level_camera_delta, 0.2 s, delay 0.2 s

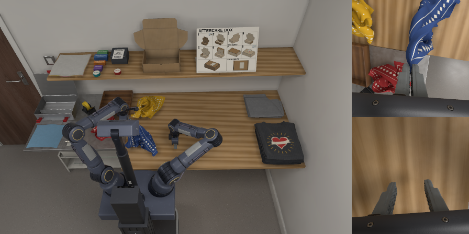R -51 1560 1097, 0 100 0, -2 0 -100, 44. L -369 1311 1135, 0 96 29, -1 29 -96, 2. Base. Camera 2449, -2 75 66, 100 3 0

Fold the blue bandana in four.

R500500500500500500500 L505433512513500500499 B500500500
